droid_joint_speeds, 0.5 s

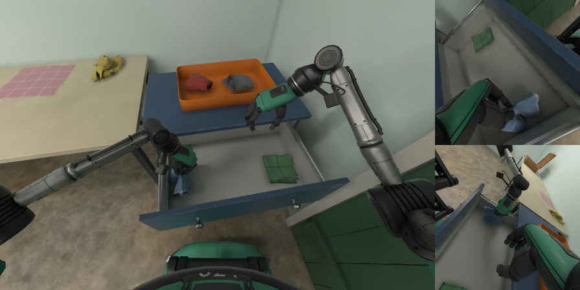R joints 45 31 -22 97 77 -99 -53, 490 -141 879, -1 1 -100, 0 100 1, 46, tips 15 17 125, 21 77 126, 4 77 125, -13 78 122, -28 79 109. L joints 46 44 -60 105 61 -76 -29, 414 134 710, -9 36 -93, -17 92 37, 0, tips 15 -37 123, 17 -52 124, 6 -45 63, -10 -43 56, -22 -42 51. Torso joints 214. Base. Head 0 45. Camera 149 0 1253, 58 0 -81, 0 -100 0

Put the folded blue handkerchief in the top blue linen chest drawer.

[0.00, 0.00, 0.00, 0.00, 0.00, 0.00, 0.00, 0.52, 0.000, 0.000, 0.000, 0.000, 0.000, 0.000, 0.000, 0.000, 0.000, 0.000, 0.000, 0.000, 0.000, 0.000, 0.000, 0.06, -0.26, -0.15, -0.24, -0.21, -0.07, 0.07, 1.00, 0.000, 0.000, 0.000, 0.000, 0.000, 0.000, 0.000, 0.000, 0.000, 0.000, 0.000, 0.000, 0.000, 0.000, 0.000, 0.000, 0.000, 0.000, 0.000, 0.00, 0.00]
